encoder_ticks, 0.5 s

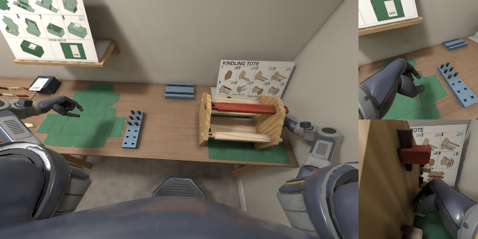R joints 75 37 -41 52 77 -76 -37, 464 -449 962, 7 62 -78, 100 -8 3, 0, tips 16 38 124, 16 56 125, 7 45 63, -10 43 56, -22 41 51. L joints 76 45 -25 62 65 -97 -34, 416 514 1071, 0 -50 -87, -100 0 0, 9, tips 15 -30 125, 15 -63 126, 6 -44 75, -10 -40 66, -22 -39 60. Torso joints 759. Base. Head 4 60. Camera 100 4 1604, 50 3 -87, 6 -100 0
2904,2475,1579,2638,2929,1183,1623,0,16,38,124,16,56,125,7,45,63,-10,43,56,-22,41,51,2907,2559,1763,2756,2782,947,1661,9,15,-30,125,15,-63,126,6,-44,75,-10,-40,66,-22,-39,60,759,0,0,2048,2088,2731

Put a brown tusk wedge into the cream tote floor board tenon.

2890,2482,1582,2605,2934,1188,1614,0,18,48,121,18,47,121,7,45,63,-10,43,56,-21,41,52,2908,2559,1764,2756,2782,947,1661,9,15,-30,125,15,-64,126,6,-43,75,-10,-40,67,-21,-39,60,760,0,0,2048,2086,2730
